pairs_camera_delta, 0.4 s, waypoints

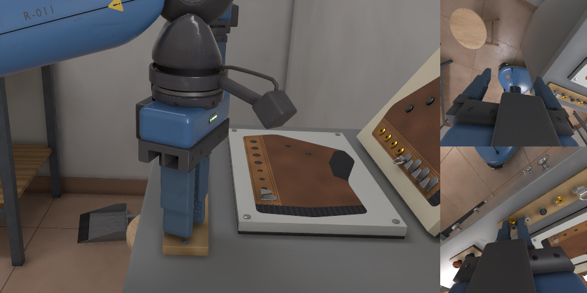R -35 69 500, -5 92 39, 37 -34 86, 19. L -22 -135 888, -5 92 38, 24 38 -89, 94. Base. Camera 266, 5 -92 -38

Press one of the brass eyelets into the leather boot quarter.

R: position x=-3 y=-28 z=-18 rotation rx=-7.4 ry=+5.9 rz=-3.5 grip=+3 | base forward=+0 left=+0 turn_left=+0.0
